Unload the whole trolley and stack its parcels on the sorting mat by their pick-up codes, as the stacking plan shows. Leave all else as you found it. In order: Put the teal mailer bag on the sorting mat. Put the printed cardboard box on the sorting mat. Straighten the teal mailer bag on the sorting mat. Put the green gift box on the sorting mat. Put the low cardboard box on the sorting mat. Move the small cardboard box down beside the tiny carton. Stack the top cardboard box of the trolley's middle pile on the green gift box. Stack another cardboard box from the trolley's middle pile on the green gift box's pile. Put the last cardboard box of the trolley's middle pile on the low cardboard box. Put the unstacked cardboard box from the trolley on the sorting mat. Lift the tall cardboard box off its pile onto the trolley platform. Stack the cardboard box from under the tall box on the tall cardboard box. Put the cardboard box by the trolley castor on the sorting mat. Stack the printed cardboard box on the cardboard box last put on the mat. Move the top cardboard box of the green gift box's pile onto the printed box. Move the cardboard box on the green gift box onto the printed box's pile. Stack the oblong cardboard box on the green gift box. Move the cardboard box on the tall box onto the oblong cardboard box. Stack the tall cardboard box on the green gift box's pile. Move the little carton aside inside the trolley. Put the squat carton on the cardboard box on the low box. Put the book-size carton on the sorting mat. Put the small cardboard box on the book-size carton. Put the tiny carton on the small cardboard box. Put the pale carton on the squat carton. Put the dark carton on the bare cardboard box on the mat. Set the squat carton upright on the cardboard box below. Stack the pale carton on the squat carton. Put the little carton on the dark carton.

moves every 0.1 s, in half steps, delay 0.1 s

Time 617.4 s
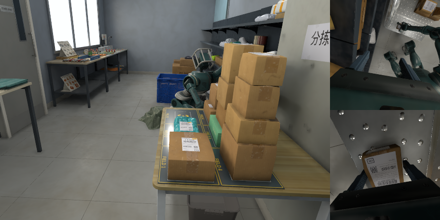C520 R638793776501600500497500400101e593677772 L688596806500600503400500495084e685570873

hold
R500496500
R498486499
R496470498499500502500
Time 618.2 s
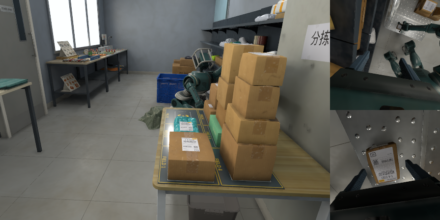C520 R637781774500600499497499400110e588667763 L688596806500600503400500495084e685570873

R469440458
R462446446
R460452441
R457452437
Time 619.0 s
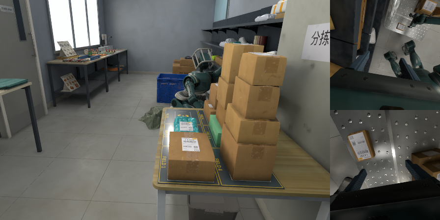C520 R622759752500600499497499400110e568650752 L688596806500600503400500495084e685570873

R476478466e470482497
R485486480e483488498
R494494490500500500500e494494499
R497498496
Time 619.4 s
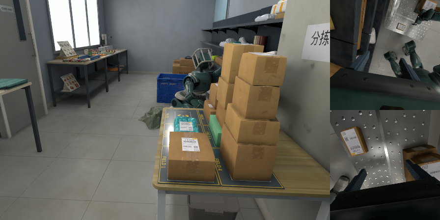C520 R616753745500600500497500400110e562645751 L688596806500600503400500495084e685570873

hold
hold
B498499503
B493495516
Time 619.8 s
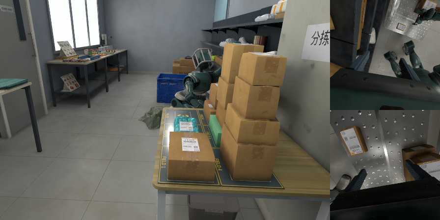C520 R616753744500600500497500400110e562645751 L688596806500600503400500494084e685570873

B484489534
B477483549
B474481554
B476482551
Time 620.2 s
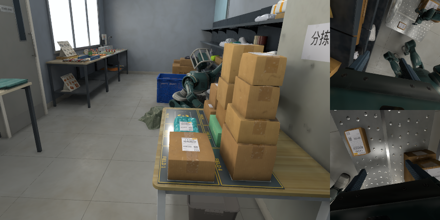C520 R622753748500600500508500400110e568645749 L686596817499600503401500483084e674570886

B482487539
B491494520
hold
hold
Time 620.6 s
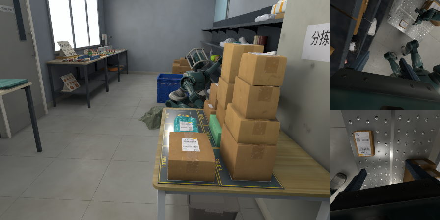C520 R626753752500600500518499402110e572645748 L683596827499600503403500474084e667570892

hold
hold
hold
R492498489500502500500
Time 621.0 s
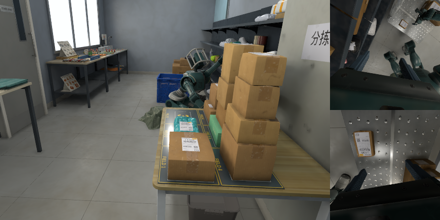C520 R626753752500600500518500402110e572645748 L684596827499600503403500474084e667570892

R480496477
R468494460500504500500
R459492447500506500500
R447490435500508500500
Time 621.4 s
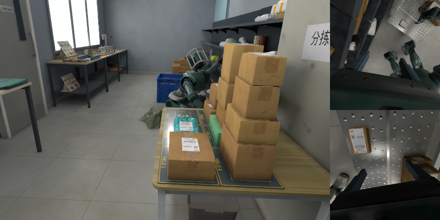C520 R619752744500600499515499401110e565644747 L684596827499600503403500474084e667570892

R440490427500510500500
R436490425500510500500e454486498
R438488426500508500500e465486499
R441488425500508500500
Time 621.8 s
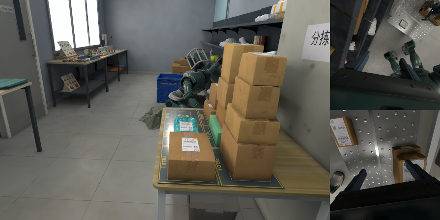C520 R606749727500600500508500400110e555641747 L684596827499600503403500474084e667570892

R441488425500510500500
R444490431500510500500
R452490439500508500500
R464494454
